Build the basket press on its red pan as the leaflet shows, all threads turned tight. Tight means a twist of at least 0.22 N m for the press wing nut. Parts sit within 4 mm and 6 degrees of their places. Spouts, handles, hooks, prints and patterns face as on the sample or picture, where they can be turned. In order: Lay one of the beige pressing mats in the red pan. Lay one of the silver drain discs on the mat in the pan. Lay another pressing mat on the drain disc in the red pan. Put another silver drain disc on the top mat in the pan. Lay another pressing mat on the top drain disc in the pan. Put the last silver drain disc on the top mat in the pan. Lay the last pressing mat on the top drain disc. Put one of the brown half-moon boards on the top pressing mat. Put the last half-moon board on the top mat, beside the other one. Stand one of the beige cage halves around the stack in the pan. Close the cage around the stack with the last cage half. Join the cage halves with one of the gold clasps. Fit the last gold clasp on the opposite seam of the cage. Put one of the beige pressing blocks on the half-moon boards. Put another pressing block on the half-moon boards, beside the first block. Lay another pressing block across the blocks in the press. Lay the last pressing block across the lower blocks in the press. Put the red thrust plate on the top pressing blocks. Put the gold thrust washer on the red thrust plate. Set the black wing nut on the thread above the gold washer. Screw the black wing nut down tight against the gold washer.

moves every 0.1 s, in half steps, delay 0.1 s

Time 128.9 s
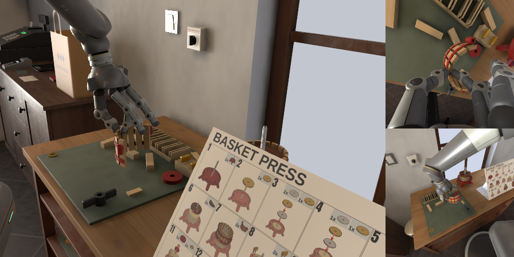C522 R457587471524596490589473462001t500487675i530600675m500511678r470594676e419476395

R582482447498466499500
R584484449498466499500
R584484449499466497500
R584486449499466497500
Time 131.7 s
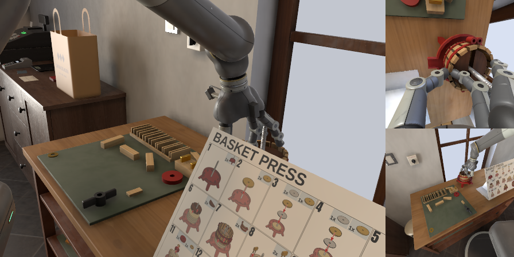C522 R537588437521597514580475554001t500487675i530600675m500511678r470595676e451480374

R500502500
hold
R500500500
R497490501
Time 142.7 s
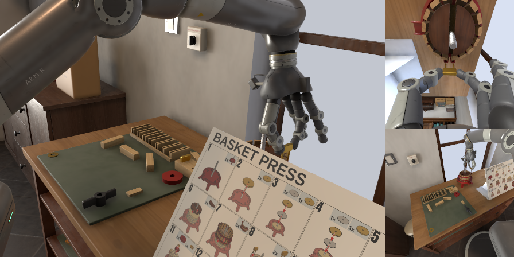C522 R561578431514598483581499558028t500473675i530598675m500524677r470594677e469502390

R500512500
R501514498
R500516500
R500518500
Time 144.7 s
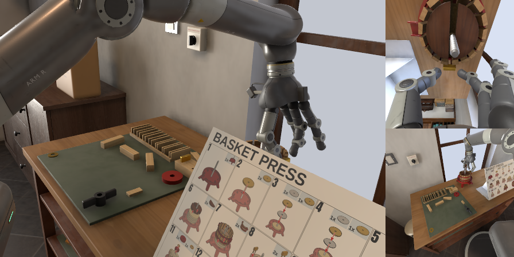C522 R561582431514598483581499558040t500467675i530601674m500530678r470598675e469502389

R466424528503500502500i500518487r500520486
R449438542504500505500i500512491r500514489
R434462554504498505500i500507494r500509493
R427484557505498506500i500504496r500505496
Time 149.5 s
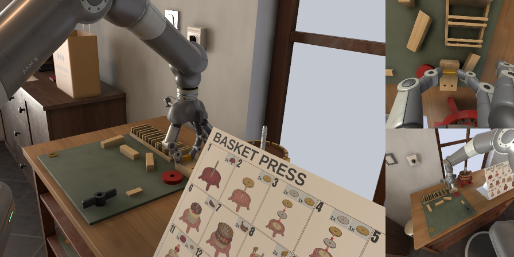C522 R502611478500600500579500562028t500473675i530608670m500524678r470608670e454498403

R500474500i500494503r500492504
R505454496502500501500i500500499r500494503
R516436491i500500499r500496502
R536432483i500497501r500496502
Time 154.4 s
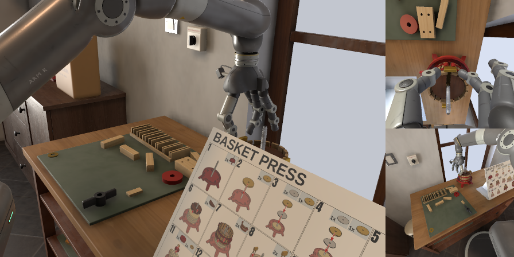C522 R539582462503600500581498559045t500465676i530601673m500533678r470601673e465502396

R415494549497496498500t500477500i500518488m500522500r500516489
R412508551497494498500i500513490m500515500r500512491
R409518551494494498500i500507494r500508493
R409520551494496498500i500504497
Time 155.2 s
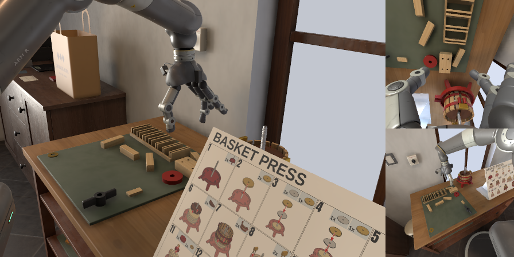C522 R500586484507600494576498565096t500439676i530625657m500559678r470621660e448494404

R410524550495494497500r500503497
R410522550495494497500
R412524551497494498500
R413526549497494498500
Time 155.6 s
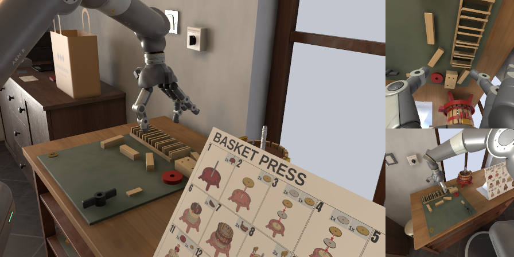C522 R480592496510599491573499568096t500439676i530624657m500559678r470621661e440495412

R411526548497496498500r500503497
R410526550497496498500
R412526551497494498500
R413526549497494498500r500503497
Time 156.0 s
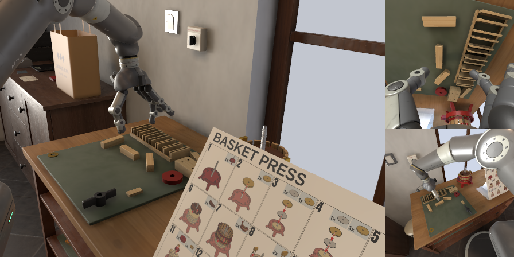C522 R460598507512599488571500571096t500439676i530624657m500559678r470619662e432500421

R417526547497494498500
R422524543497496498500r500503497
R441518532499496497500r500506494
R465510519
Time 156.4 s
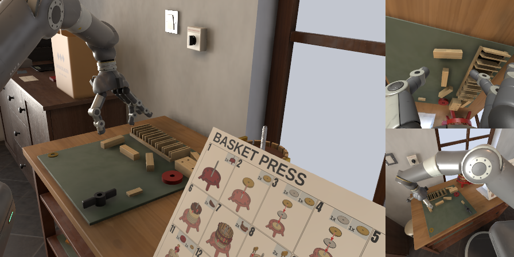C522 R442603517515598486568500574096t500439676i530624657m500559678r470618663e423508431

R484504509
R496500502500500500500
hold
hold
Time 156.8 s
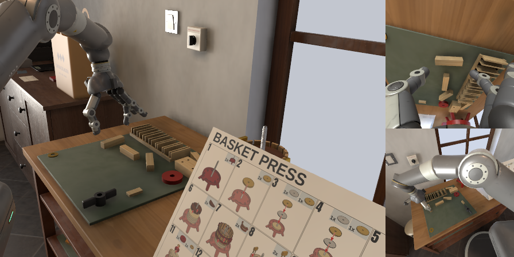C522 R439604519515598486567500574096t500439676i530624657m500559678r470619662e420511433

hold
hold
R501514498
R502528497499500502500
R502540497
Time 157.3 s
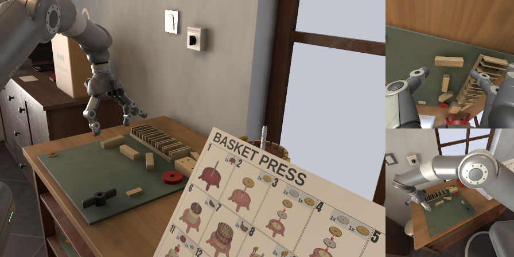C522 R439606518515598486567500574096t500439676i530624657m500559678r470619662e421511433

R501542498
R498536499
R500526500
R500512500
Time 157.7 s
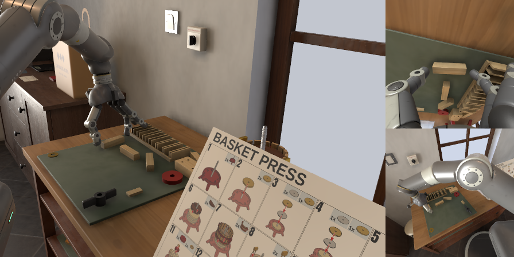C522 R439615518515598486567501574096t500439676i530624657m500559678r470619662e422514435

hold
hold
hold
Rt500506500i500502498m500490500r500506495
Rm500484500
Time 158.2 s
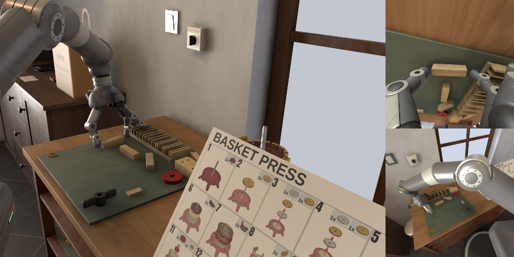C522 R439615518515598486567501574096t500439676i530624657m500559678r470619662e422515435

Rm500484500r500506495
R501500498m500486500r500505496
Rt500504500m500486499
Rt500507500m500485499
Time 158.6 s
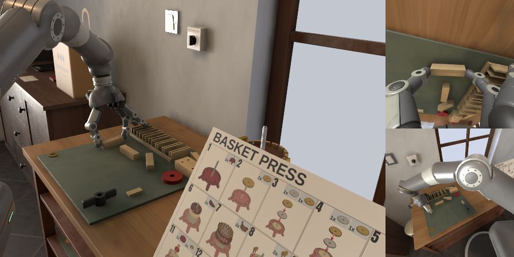C522 R439615518515598486567501574080t500442676i530626655m500546679r470625657e422515435

Rt500511500
Rt500514499
Rt500516499m500487498
R500500500t500518499
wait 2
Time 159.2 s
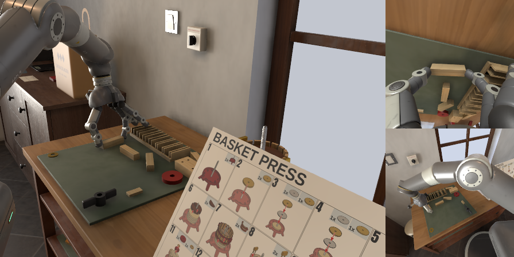C522 R439615518515598486567501574078t500445676i530626655m500546679r470626655e422515435

R507482497e510492492
R517462493
R542450481500502500500
R563450468500504500500
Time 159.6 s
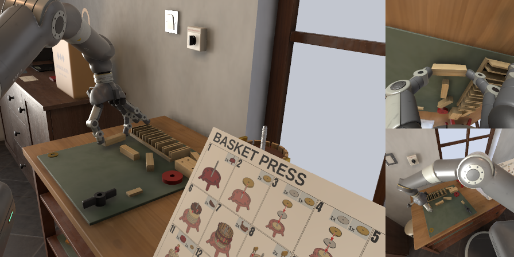C522 R441611518515598486567500574078t500447676i530626655m500549679r470626655e423513434

R579452462500506500500
R584456459500506500500
R587460458500506500500
R587462458499506502500
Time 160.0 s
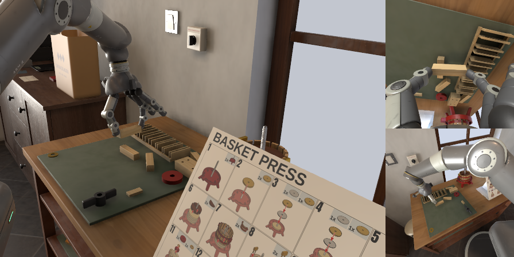C522 R457601510515598486570500571078t500447676i530626655m500549679r470626655e430505426

R588462456499506502500
R588466454498506499500
R588466454498506499500
R588470454498506499500
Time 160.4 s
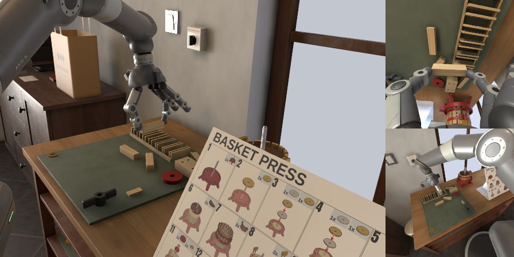C522 R477593500513598485573500568078t500447676i530626655m500549679r470626655e437500419

R589472452500506500500
R590470450500506500500
R588472449498506499500
R586476450498506499500
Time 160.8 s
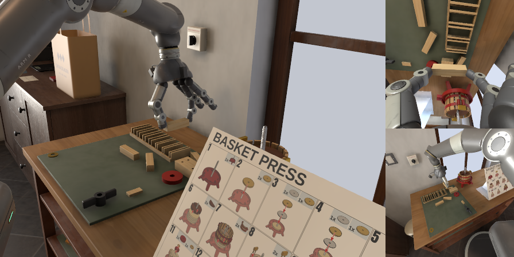C522 R497586489513598484576501565078t500447676i530626655m500549679r470626655e444499414

R587478448
R588478446501504498500
R586480445501506498500
R586484443500506500500
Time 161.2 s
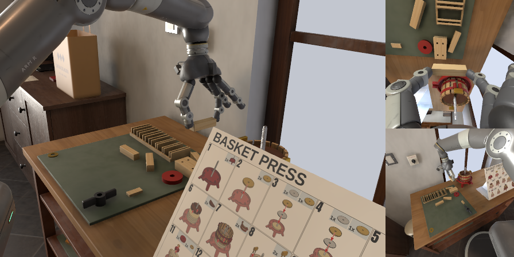C522 R517581477512598484578500562078t500447676i530626655m500549679r470626655e451500409

R584488439498504499500
R583492436498504499500
R575496437
R566500439
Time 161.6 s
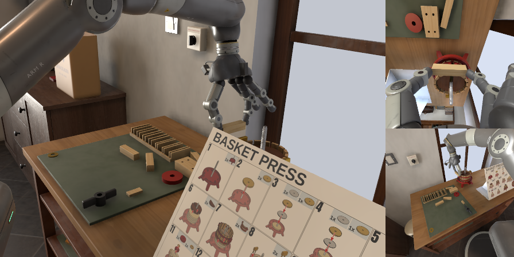C522 R535578464512598483581501559078t500447676i530626655m500549679r470626655e459503405

R547504450
R527504468501502498500
R512502486
hold
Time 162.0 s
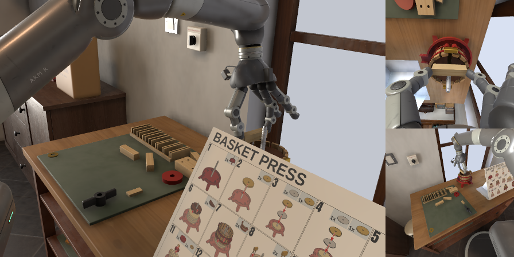C522 R546579453512598483581500558078t500447676i530626655m500549679r470626655e464504400

hold
hold
R502510494497500498500
R504522491
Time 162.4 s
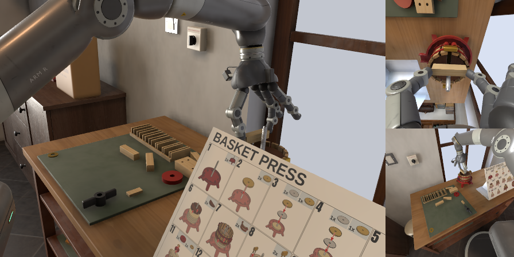C522 R547579453512598483581500558078t500447676i530626655m500549679r470626655e464504400

R503524492496500499500
R502518494
R501514498
R501512498
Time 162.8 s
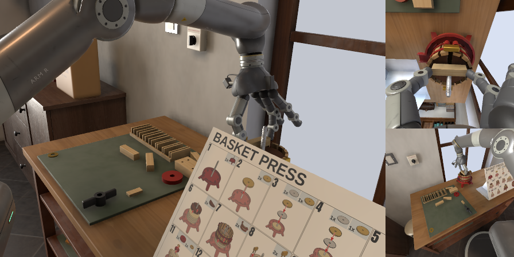C522 R548583451513597480581501558078t500447676i530626655m500549679r470626655e464504401

hold
hold
hold
hold
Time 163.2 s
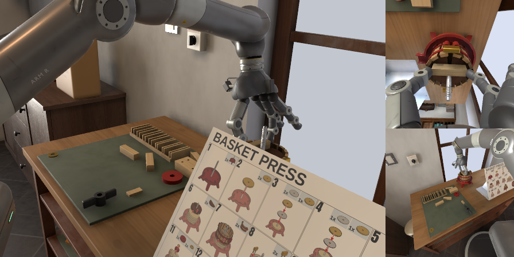C522 R548585451513597480581501558078t500447676i530626655m500549679r470626655e464505401

R500502500t500499500m500487499
R498502499m500496500
R498502499499500502500m500501500
R500496500t500501500m500504500
R500478500t500499500m500505500
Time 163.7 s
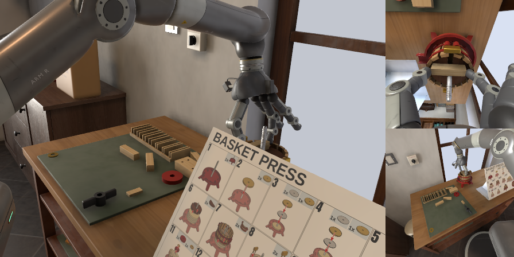C522 R548585451512597480581501558081t500444676i530626655m500549679r470626655e464505401

R494462501500496500500t500497500m500505500
R465466515500484500500t500494500i500499501m500508499r500499501
R431484530500472500500t500495500m500507499
R411504538500462500500e453442477
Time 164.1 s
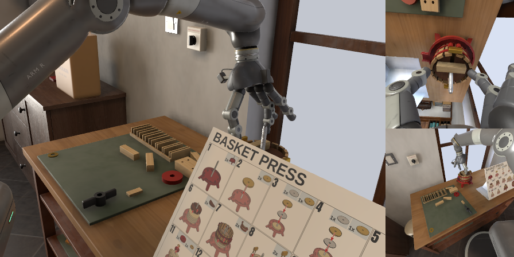C522 R542579453514597481576501565091t500441676i530626656m500555679r470626655e462502400

R406520537502460501500i500499501r500499501
R408530538502460501500
R407532540502460501500
R404534541502460501500
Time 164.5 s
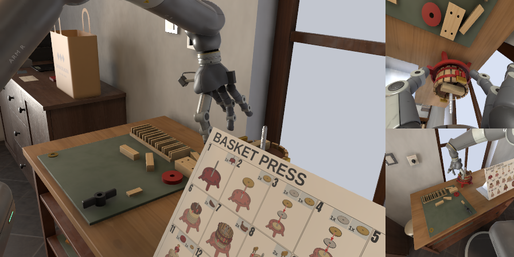C522 R522584462519597487552501585096t500439676i530625657m500559678r470625656e452490396

R408536538501462503500
R411536538501462503500
R408536538502462501500
R409538537502462501500
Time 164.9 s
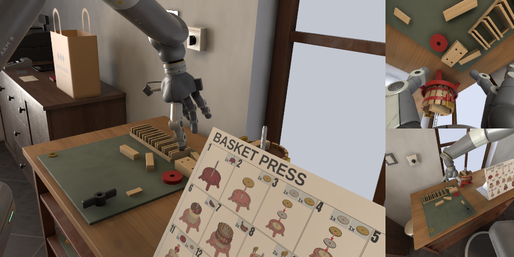C522 R501592471521598494524501597096t500439676i530625657m500559678r470625656e445485395

R411538538501462503500
R415538536501462503500
R421534533502466501500
R441526525502474501500
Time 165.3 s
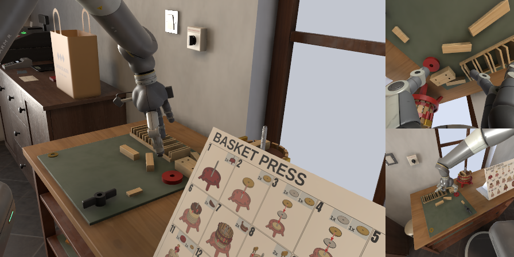C522 R481601480521598501495501600096t500439676i530625657m500559678r470625656e440484397

R463518516501484503500
R483508507
R494502501500498500500
hold
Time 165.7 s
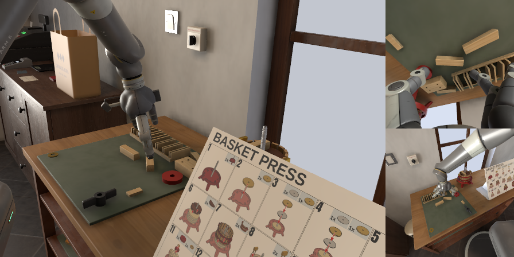C522 R474604483520598503485500599096t500439676i530625657m500559678r470625656e439485399

hold
R503498499
hold
R500506500
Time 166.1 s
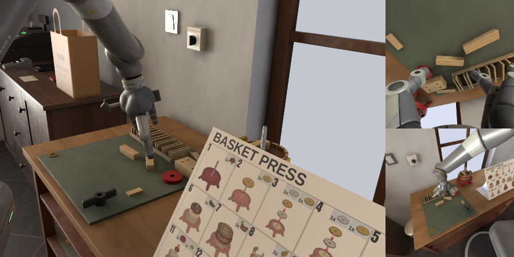C522 R474604483520598503484500599096t500439676i530625657m500559678r470625656e439485399

R502520501
R504532501
R503542499503500499500
R500542500503500499500
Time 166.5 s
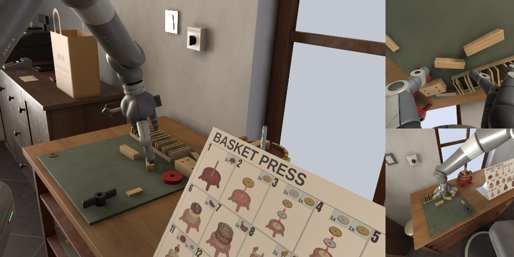C522 R475609483520598503484500599096t500439676i530625657m500559678r470625656e440486401

R498532499
R500518500
hold
hold
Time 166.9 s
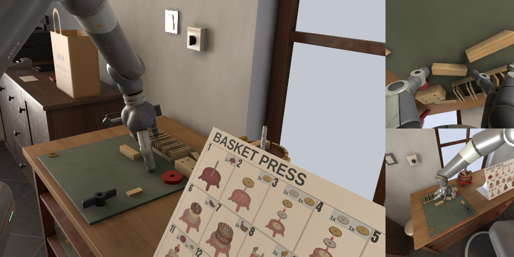C522 R475615483520598504484500599096t500439676i530625657m500559678r470625656e442489403

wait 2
Rt500506500i500501499m500483500r500501499
Rm500484500
Rm500485500
Rt500504500i500501499m500487500
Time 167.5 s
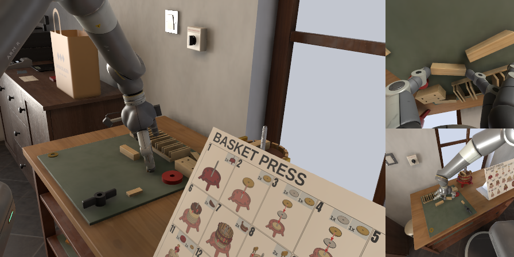C522 R475615483520598504484499599081t500443676i530626656m500547678r470626656e442489403

Rt500506499m500486499
Rt500510499
Rt500513499
Rt500516499
Rt500517499
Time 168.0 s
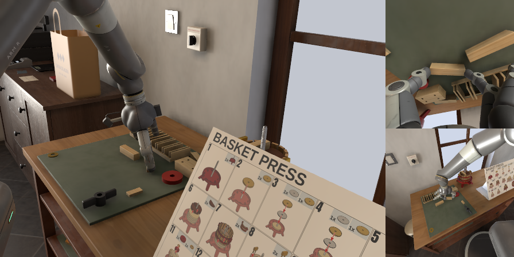C522 R475615483520598504484499599079t500443676i530626655m500545679r470626656e442489403

Rt500518499
hold
hold
R500480500
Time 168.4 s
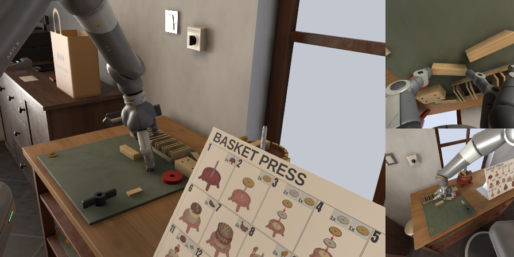C522 R475615483520598504484499599078t500447676i530626655m500549679r470626656e442489403

R502456501
R504430498
R506414495500502500500
R515406489500506500500
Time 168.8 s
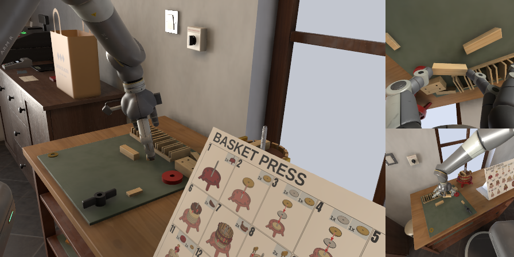C522 R475604483521598504484499599078t500448676i530626655m500550679r470626656e440485399

R525406481500508500500
R539412476500512500500
R549420468499516502500
R559430460499520502500
